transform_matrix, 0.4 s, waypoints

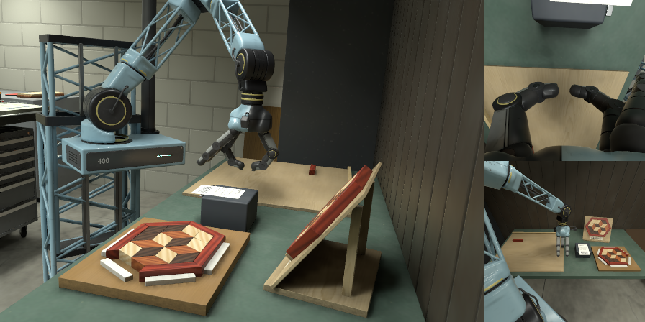R 542 206 100, 0 -1 -100, -79 -61 0, 17, tips 0 -21 158, 30 125 157, 0 19 160, -30 125 157. Base. Camera 1388 -508 361, -76 62 -21, 62 78 6
matrix: 0.609 -0.793 0.003 0.542 -0.793 -0.609 -0.007 0.206 0.008 0.002 -1.000 0.100; gripper: 0.017; thumb: 0.000 -0.021 0.158; index: 0.030 0.125 0.157; middle: 0.000 0.019 0.160; ring: -0.030 0.125 0.157
base: 0.000 0.000 0.000

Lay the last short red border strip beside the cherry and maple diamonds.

matrix: 0.611 -0.792 0.000 0.492 -0.792 -0.611 -0.001 0.344 0.001 0.001 -1.000 0.099; index: 0.030 0.124 0.157
